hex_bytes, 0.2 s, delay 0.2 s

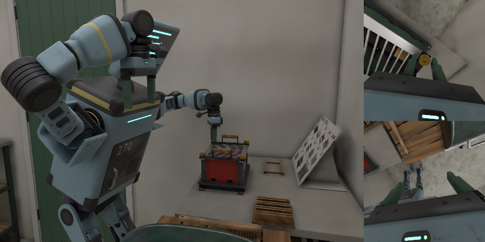R -118 90 823, 0 100 0, -41 0 -91, 110. L 161 368 1506, 0 100 0, -10 0 100, 36. Base. Camera 532, 0 18 98, 100 2 0

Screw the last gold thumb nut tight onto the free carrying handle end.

80080080080080080000087A7266988047FC7255CF800800800
